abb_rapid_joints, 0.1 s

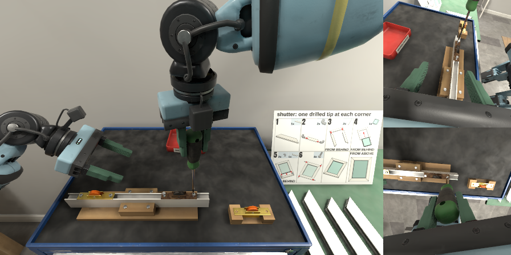R joints 142 12 -109 99 -52 78 58, 373 -4 233, 0 -1 -100, 31 -95 1, 33. L joints 52 55 -31 115 -69 73 -46, 405 174 142, 1 -83 -56, -100 0 -2, 70. Torso joints 501. Base. Head 0 38. Camera 121 0 479, 79 0 -61, 0 -100 0
T_ROB_R: MoveAbsJ [141.7,11.8,-108.7,99.1,-51.7,77.7,58.2], vmax, fine, tool0;
T_ROB_R: g_MoveTo 33.0;
T_ROB_L: MoveAbsJ [51.9,54.9,-30.9,114.8,-69.3,73.2,-46.2], vmax, fine, tool0;
T_ROB_L: g_MoveTo 69.8;
Set_torso [501.5];
Set_base [0.0,0.0,0.0];
Set_head [0.1,37.9];

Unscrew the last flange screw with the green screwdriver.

T_ROB_R: MoveAbsJ [145.2,9.9,-114.2,98.8,-46.9,73.6,84.0], vmax, fine, tool0;
T_ROB_R: g_MoveTo 1.4;
T_ROB_L: MoveAbsJ [51.3,54.8,-31.2,114.3,-69.5,73.1,-46.6], vmax, fine, tool0;
Set_torso [504.0];
